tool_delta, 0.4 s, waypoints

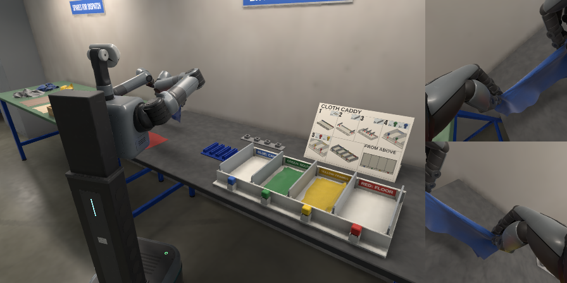R -242 546 1747, 0 100 -1, 67 0 75, 0, tips 15 44 122, 24 54 126, 6 58 124, -13 50 121. L -379 544 1866, 0 100 0, -68 0 -73, 0, tips 15 -41 122, 24 -53 126, 6 -58 123, -13 -48 121. Base. Camera 728, -2 43 90, 100 4 0

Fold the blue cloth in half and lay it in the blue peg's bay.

R499495497500500501500t507529485i498476489m500493497r500500500 L500504498500500501500t506470484i498524489m500507497r500500500 B500500500
